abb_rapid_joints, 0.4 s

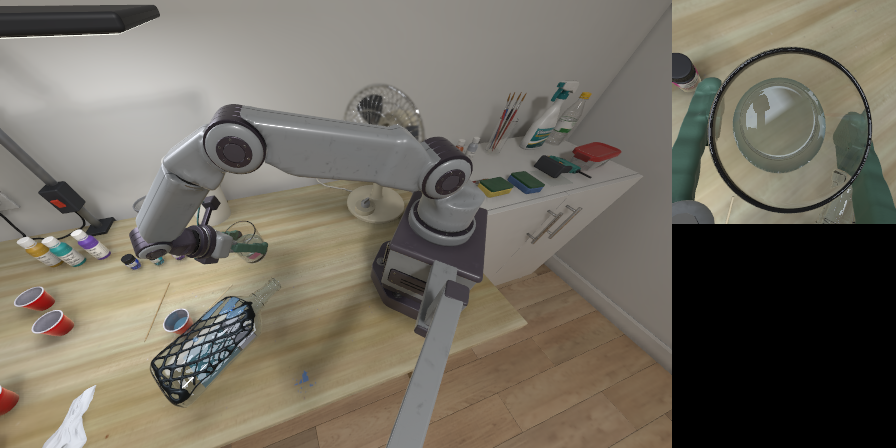R joints -37 71 65 147 -78 -37, 410 168 107, -4 -69 -72, -100 0 6, 87. Camera 38 388 548, 32 -62 -71, -89 -46 0
MoveAbsJ [-37.2,71.4,65.2,147.3,-77.7,-37.2], vmax, fine, tool0;
g_MoveTo 87.0;

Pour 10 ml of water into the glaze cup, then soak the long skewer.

MoveAbsJ [-37.5,81.3,43.2,151.4,-95.2,-29.2], vmax, fine, tool0;
g_MoveTo 55.1;
